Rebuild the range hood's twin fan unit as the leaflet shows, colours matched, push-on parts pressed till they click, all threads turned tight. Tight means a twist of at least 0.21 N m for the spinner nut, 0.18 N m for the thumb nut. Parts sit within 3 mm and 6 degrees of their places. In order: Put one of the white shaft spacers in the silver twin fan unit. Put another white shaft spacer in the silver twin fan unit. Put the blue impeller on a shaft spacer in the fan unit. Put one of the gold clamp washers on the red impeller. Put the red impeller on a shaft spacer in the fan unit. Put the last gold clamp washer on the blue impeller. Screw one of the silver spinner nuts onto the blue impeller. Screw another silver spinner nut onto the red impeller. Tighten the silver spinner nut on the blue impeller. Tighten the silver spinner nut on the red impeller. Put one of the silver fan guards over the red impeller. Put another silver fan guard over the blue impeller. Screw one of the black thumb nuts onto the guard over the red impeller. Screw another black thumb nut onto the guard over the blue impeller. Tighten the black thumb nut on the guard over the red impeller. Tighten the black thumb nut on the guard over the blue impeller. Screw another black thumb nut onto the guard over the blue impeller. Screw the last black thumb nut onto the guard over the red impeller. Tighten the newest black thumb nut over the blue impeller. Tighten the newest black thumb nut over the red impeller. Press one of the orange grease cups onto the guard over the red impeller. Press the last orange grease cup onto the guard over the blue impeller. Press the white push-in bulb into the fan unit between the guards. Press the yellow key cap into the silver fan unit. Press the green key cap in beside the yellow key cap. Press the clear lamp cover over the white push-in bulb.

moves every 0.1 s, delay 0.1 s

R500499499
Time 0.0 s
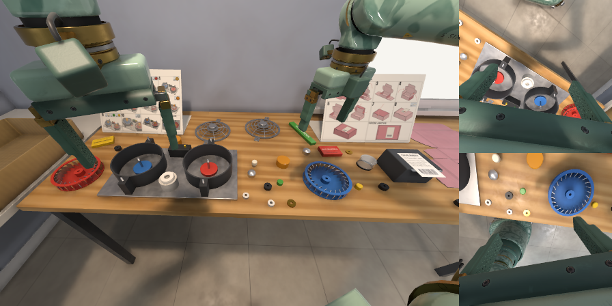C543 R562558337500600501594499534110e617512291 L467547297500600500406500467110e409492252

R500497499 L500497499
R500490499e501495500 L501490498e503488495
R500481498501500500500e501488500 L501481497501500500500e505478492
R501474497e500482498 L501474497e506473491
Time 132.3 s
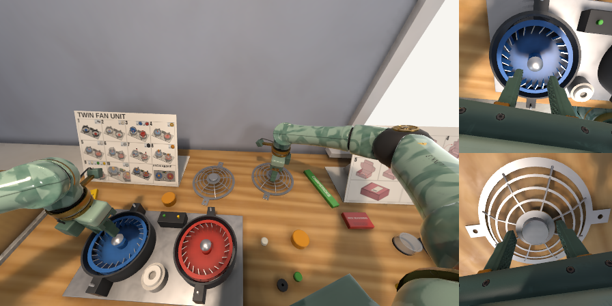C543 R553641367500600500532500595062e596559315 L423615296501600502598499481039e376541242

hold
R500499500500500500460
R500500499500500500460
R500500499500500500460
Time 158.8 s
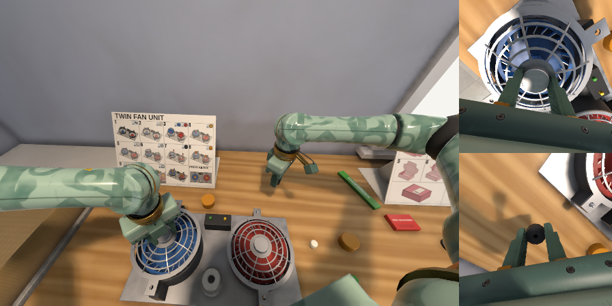C543 R544615337500600501434501425027e609548308 L461617293501600501579499561039e397537268

hold
L500503500
L501506499
L501507499
L500506499
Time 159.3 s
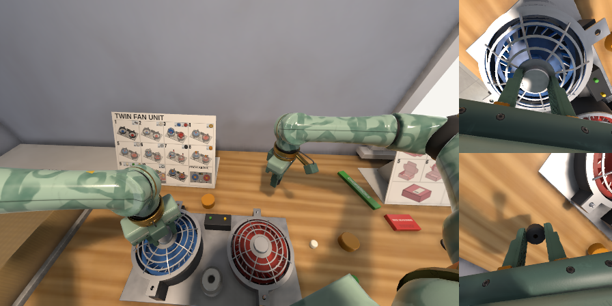C543 R544615337500600501434501425027e609548308 L462619293501600501580499561039e397539268

L500505499
L500503500
L500501500
hold
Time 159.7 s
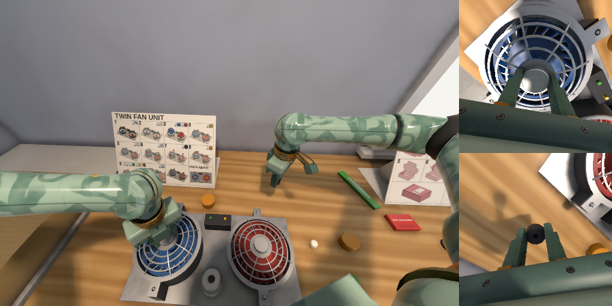C543 R544614337500600501434501425027e609548308 L461621293501600501580499561039e397540268

hold
L500503499499500500500
L500506499
L501506500
L501505500500500499519
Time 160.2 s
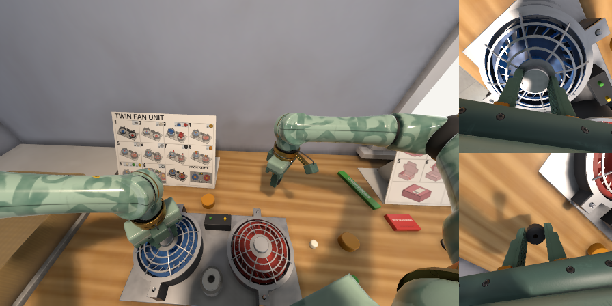C543 R544615337500600501434501425027e609548308 L461623293501600500580499561039e397542269

L500503499
hold
hold
hold
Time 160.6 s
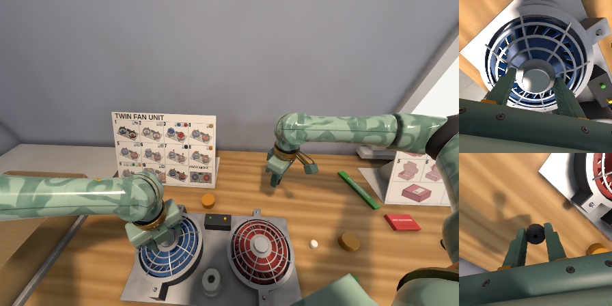C543 R544615337500600501434501425027e609548308 L462624293502600500580499561058e397543268

hold
L500492500501500501500
L500486500
L501485500
L499486500
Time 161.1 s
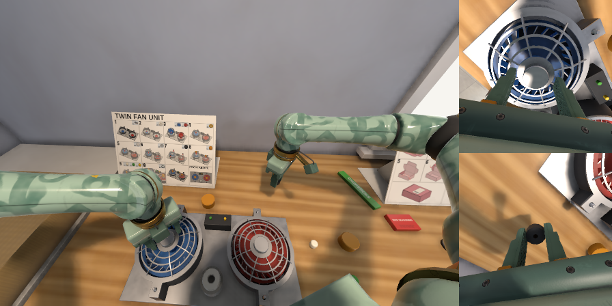C543 R544615337500600501434501425027e609548308 L462621293501600501580499561058e397541268

L494481504
L487477509500499500492
L475483520
L463492530500498500500
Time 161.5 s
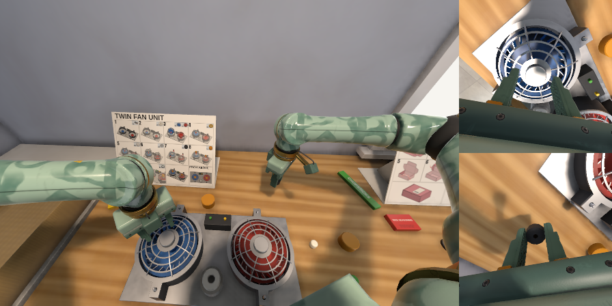C543 R544615337500600501434501425027e609548308 L458613296501600501579499561050e395535266

L455498535500498500500
L453500536500498500500
L454503536500498500500
L455510535500498501500
